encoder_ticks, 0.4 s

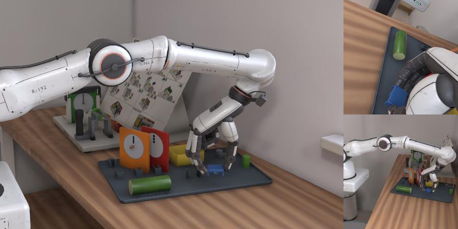R joints 4 66 35 -41 138 149, 706 -22 879, 10 -3 -99, -91 41 -11, 38, tips 21 38 176, 34 97 177, 9 97 177, -14 59 81, -31 59 73. Torso joints 497. Base. Camera -22 -1246 1450, 42 86 -29, 90 -43 2
2089,2799,2446,1582,3614,3739,38,21,38,176,34,97,177,9,97,177,-14,59,81,-31,59,73,497,0,0,2048

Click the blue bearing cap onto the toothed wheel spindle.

2066,2685,2563,1480,3689,3583,23,23,66,167,32,83,174,8,82,172,-14,61,79,-30,59,73,497,0,0,2048
